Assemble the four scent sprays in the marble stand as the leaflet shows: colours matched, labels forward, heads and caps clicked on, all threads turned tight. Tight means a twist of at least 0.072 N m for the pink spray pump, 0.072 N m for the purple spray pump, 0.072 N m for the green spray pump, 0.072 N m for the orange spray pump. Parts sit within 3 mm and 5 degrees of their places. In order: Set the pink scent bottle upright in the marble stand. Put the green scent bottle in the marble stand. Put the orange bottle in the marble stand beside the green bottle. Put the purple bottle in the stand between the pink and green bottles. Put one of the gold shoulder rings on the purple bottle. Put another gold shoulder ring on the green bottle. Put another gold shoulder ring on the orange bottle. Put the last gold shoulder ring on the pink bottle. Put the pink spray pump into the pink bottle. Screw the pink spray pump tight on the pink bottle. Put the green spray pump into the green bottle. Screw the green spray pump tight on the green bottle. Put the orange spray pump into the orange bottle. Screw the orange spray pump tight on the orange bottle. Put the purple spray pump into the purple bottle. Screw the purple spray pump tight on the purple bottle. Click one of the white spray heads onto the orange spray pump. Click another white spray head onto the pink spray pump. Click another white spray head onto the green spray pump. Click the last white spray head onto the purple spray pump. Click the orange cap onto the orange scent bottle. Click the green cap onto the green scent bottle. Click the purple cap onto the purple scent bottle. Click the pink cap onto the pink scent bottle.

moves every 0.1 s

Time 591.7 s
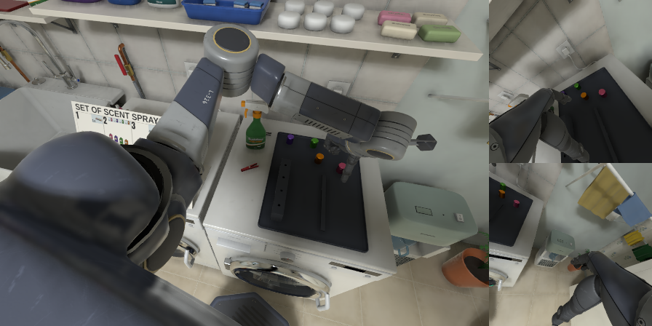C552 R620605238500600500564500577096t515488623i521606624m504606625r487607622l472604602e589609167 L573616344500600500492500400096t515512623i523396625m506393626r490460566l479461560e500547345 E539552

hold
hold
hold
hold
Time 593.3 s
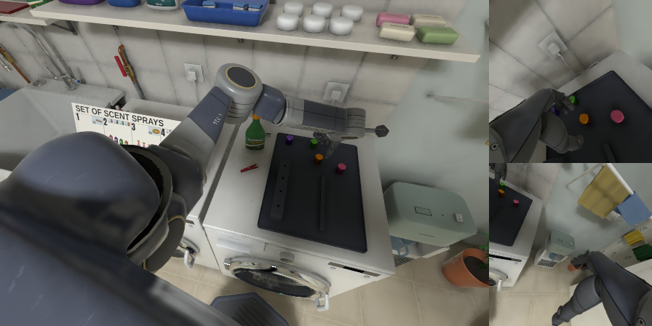C552 R620606238500600500564500577096t515488623i521606624m504606625r487607622l472604602e587610167 L579642380500600499487499401048t515487625i523424625m506423625r490460566l479461560e500564345 E539552

L500525513t501489499i500507500m500508499r500500498l500500498
L500516506t500500499i501500500m501500500r499500500l500499500
L500510501t500489499i500504500m500504499r500500499l500500499
L499504500t499501500i500497500m500497500r500500501l500500501
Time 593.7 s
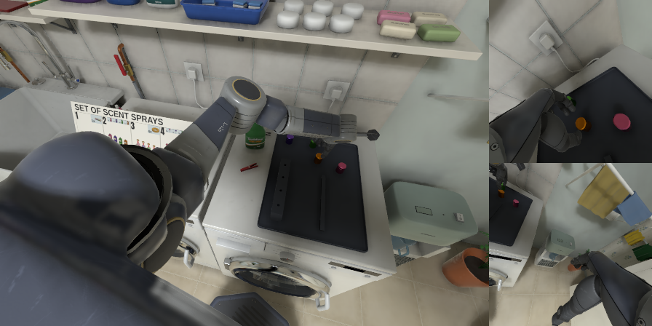C552 R620605238500600500564500577096t515488623i521606624m504606625r487607622l472604602e588609166 L579650384500600500486500401039t515481624i524427625m507427625r490460565l479461559e502569343 E539552

hold
Lt500504501m500497501
hold
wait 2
L499499499
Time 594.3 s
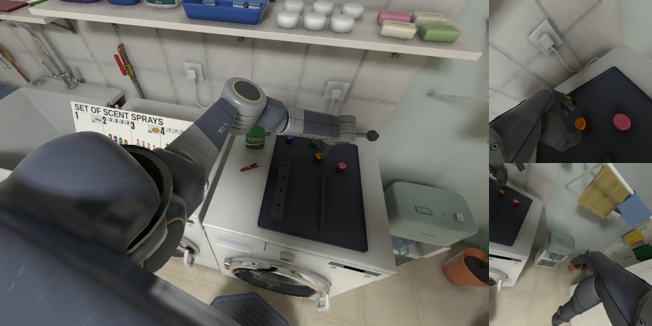C552 R620605238500600500564500577096t515488623i521606624m504606625r487607622l472604602e588609167 L579650384500600500486500401042t515482625i524425625m506425625r490460566l479461559e502570343 E539552

L500499499
hold
hold
hold
L499503499
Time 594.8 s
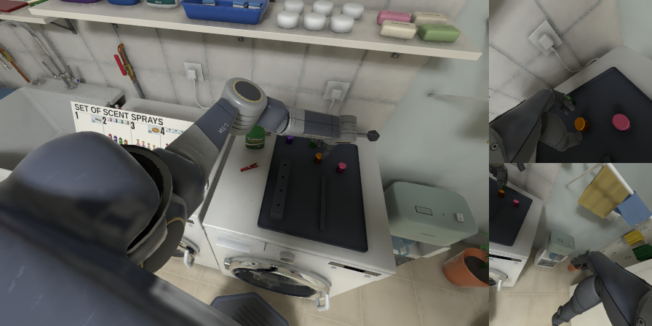C552 R620605238500600500564500577096t515488623i521606624m504606625r487607622l472604602e588609167 L579650384500600500486500401042t515482625i524425625m506425625r490460566l479461559e503570343 E539552

L499508500
L499513500
L499515500
L499514500
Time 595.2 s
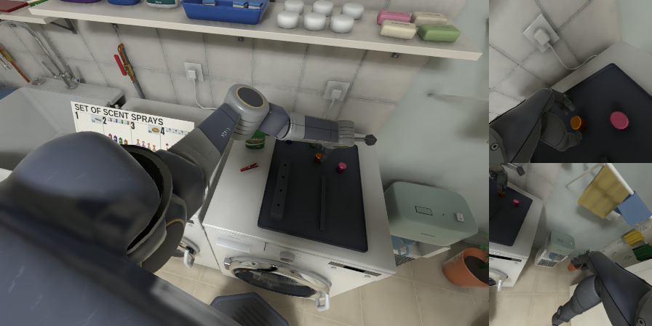C552 R620605238500600500564500577096t515488623i521606624m504606625r487607622l472604602e588609167 L579655384500600500486500401042t515482625i524425625m506425625r490460566l479461559e504573342 E539552

L499512499
L499508499
L499505499
Le503499498
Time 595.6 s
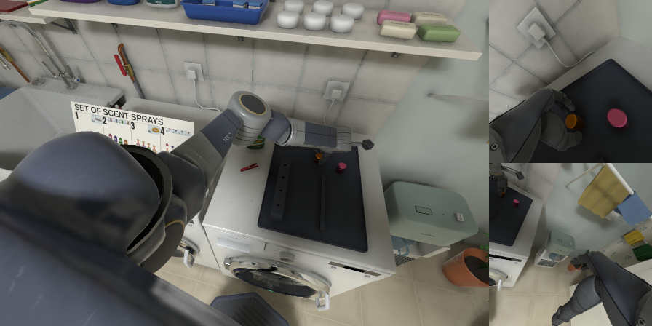C552 R620605238500600500564500577096t515488623i521606624m504606625r487607622l472604602e588609167 L580659384500600500486500401042t515482625i524425625m506425625r490460566l479461559e505576341 E539552

hold
hold
hold
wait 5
L497499500
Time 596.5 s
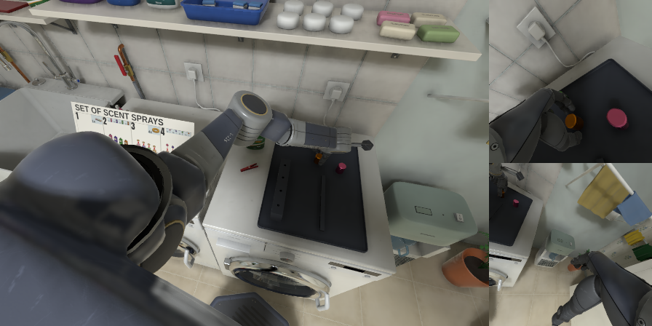C552 R620605238500600500564500577096t515488623i521606624m504606625r487607622l472604602e588610167 L580660384500600500486500401042t515482625i524425625m506425625r490460566l479461559e505575340 E539552

hold
hold
hold
Lt500493500i500505500m500505500
hold
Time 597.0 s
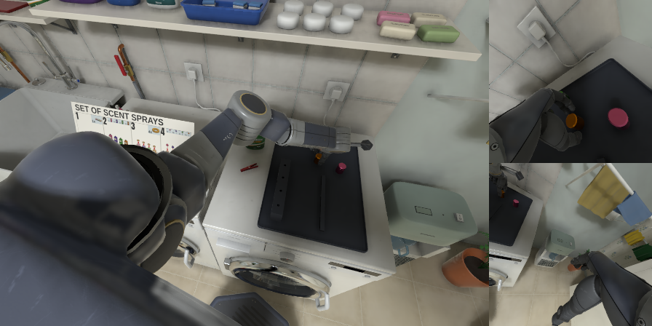C552 R620605238500600500564500577096t515488623i521606624m504606625r487607622l472604602e588610167 L579660384500600500486500401040t515480625i524426625m506426625r490460566l479461559e505575341 E539552

Li500505500m500505500
Lt500495500i500505500m500505500
Lt500495500i500505500m500505500
Lt500495500i500505500m500505500
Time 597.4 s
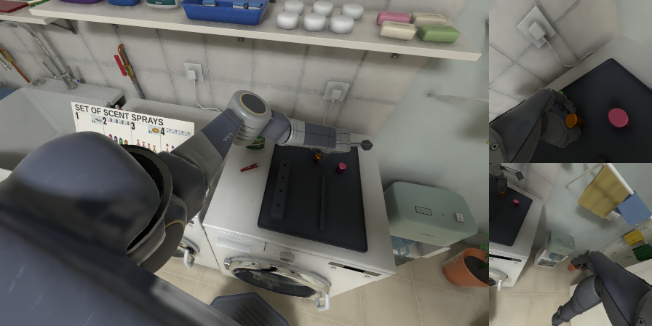C552 R620605238500600500564500577096t515488623i521606624m504606625r487607622l472604602e588610167 L579660384500600500486500401025t515473625i524433625m506432626r490460566l479461559e505575341 E539552

Lt500500499i500505500m500506500
Lt500493498i500503499m500503499
Lt502478493i499508497m500509496r500500498l500500498
Lt504465486i498513495m499513493r500500497l501500497
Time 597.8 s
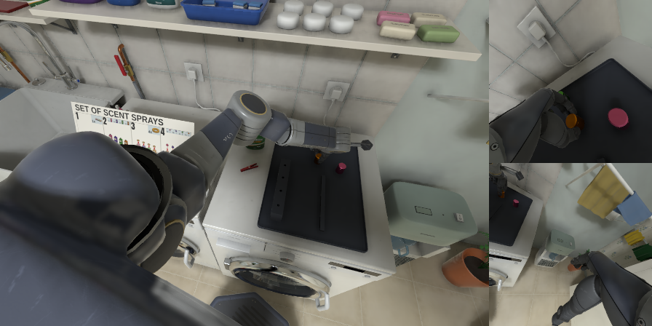C552 R620605238500600500564500577096t515488623i521606624m504606625r487607622l472604602e588610167 L579660384500600500486500401022t515472624i524435625m506435626r490460566l479461559e505575341 E539552

Lt504464484i497516494m499516492
Li497517494m499517492r500500497l501499497
L498497500t504466485r500500497
L498493500l500500498
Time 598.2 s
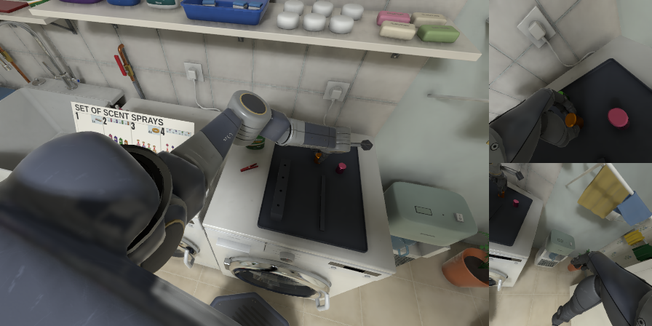C552 R620605238500600500564500577096t515488623i521606624m504606625r487607622l472604602e588610167 L579660384500600500486500401020t515469624i523435625m505435625r490460562l479460555e505575341 E539552

L497486499r500500497l500500498
L495479498500499500500
L488473496500496500500r500499497l500499498
L477469492500493500500e480478512
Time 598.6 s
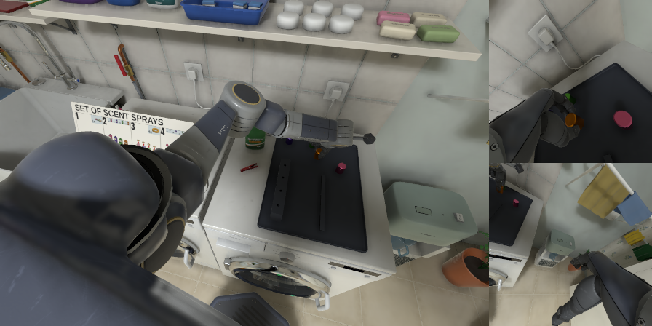C552 R620605238500600500564500577096t515488623i521606624m504606625r487607622l472604602e588610167 L577651383500600500489500401020t515469624i523435625m505435625r490460559l479460553e501570344 E539552

L466470488500490500500e474475513
L458474485499487500500r499499498l500499499e472476511
L454478484499486501500
L452482484499485501500
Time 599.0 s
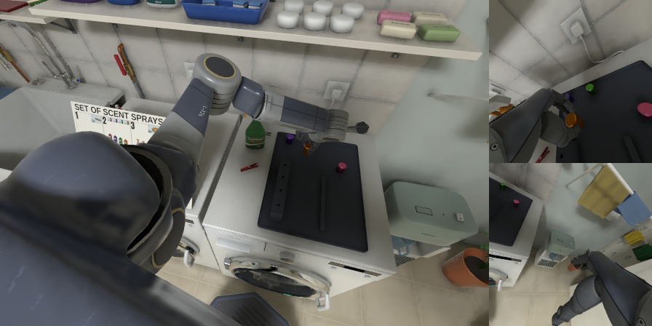C552 R620605238500600500564500577096t515488623i521606624m504606625r487607622l472604602e588609167 L560639378500600501507501400020t515469624i523435625m505435625r490459557l478458552e488559349 E539552

L451485484499485500500t503467485r500498499l500500499
L450486486499485500500e469487503
L449487490499485501500
L448489495499486501500
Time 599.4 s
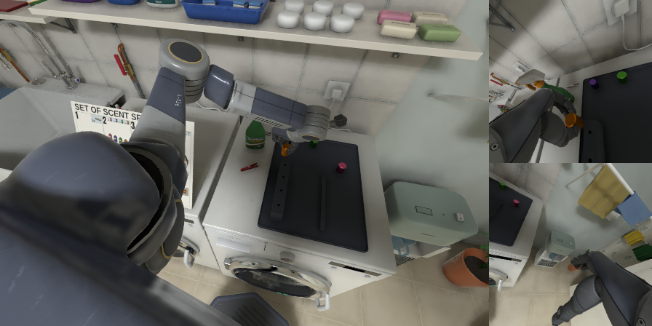C552 R620605238500600500564500577096t515488623i521606624m504606625r487607622l472604602e589609167 L539633372500600500529500404020t515469624i523435625m505435625r490457556l478458551e473554351 E539552

L447490500500486500500e463489497
L447490505500487500500
L448491510499489501500
L450492514499490500500e461491490
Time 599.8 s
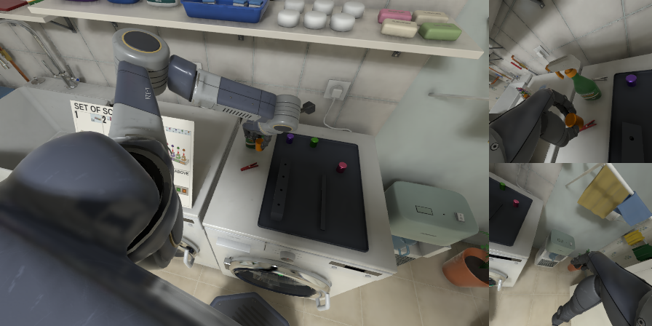C552 R620604239500600500564500577096t515488623i521606624m504606625r487607622l472604602e589609167 L516628375500600500546500411020t515469624i523435625m505435625r490457556l478458551e456549348 E539552

L451493517500491500500e466491489
L452493519500492501500e466490487
L453493522500492501500e469492486
L454494524500493500500e473495486
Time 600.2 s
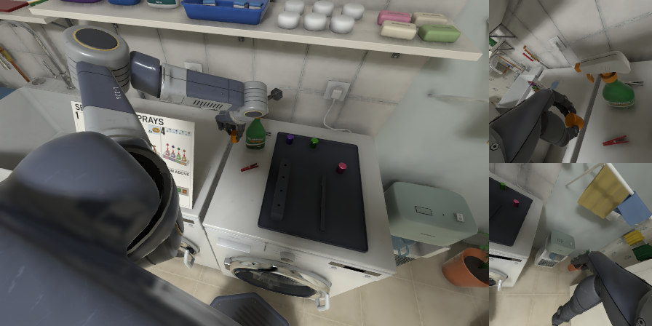C552 R620605239500600500564500577096t515488623i521606624m504606625r487607622l472604602e589609167 L496626384500600500558500418020t515469624i523435625m505435625r490457556l478458551e441546343 E539552

L455494526500493500500e475495486
L454495526500493500500e479497487
L454495524501493500500e481497487
L454495523501492500500e483499488
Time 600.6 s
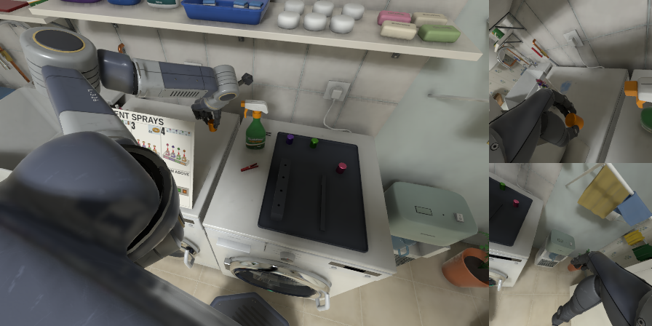C552 R620605239500600500564500577096t515488623i521606624m504606625r487607622l472604602e589609167 L476624395500600500566500425020t515469624i523435625m505435625r490457556l478458551e431544337 E539552

L453495523500492501500e486501490
L453496522500491501500e489502492
L453496520501490500500e491501493
L452496519501490500500e492503494
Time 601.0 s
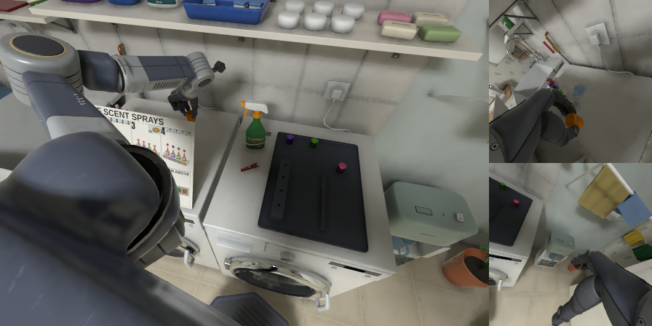C552 R620605239500600500564500577096t515488623i521606624m504606625r487607622l472604602e589609167 L455623406500600500576500434020t515469624i523435625m505435625r490457556l478458551e425545333 E539552

L451496517500489500500e493505495
L450497515500488500500e495506497
L450498513501487500500e497507499
L449500511501486501500e499508500
